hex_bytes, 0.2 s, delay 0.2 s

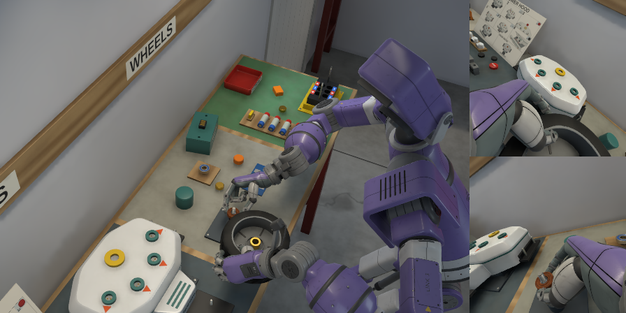R 84 1211 1008, -33 58 -75, -92 0 40, 15, tips 15 26 124, 15 68 125, 7 45 63, -10 42 57. L 65 1091 782, -20 61 77, 87 -25 42, 23, tips 15 -29 123, 20 -65 125, 4 -69 125, -14 -69 121. Base. Camera 2149, 5 70 71, 100 -7 0

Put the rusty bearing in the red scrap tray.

8CC80876F800800800FFF800800800800800800800800800800800800800800800800800800EAF800800800800800800800800800800800800800800800
